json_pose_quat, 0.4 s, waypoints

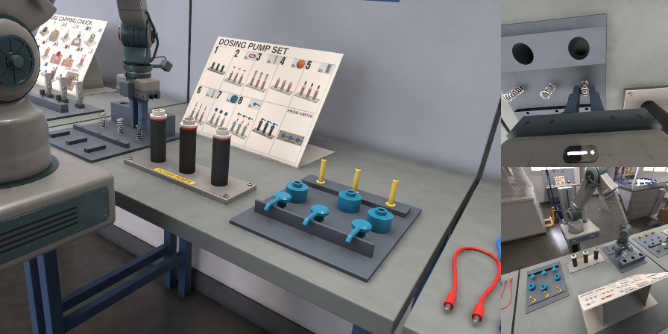R 492 191 43, 0 0 -100, -2 -100 0, 17. Base. Camera -199 -610 339, 78 51 -36, 57 -82 8
{"arm": {"position": [0.492, 0.191, 0.043], "rotation": [0.001, -1.000, 0.009, 0.000], "gripper": 0.017}, "base": [0.000, 0.000, 0.000]}

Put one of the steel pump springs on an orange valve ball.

{"arm": {"position": [0.489, 0.179, 0.095], "rotation": [0.002, -1.000, 0.009, 0.000], "gripper": 0.012}}
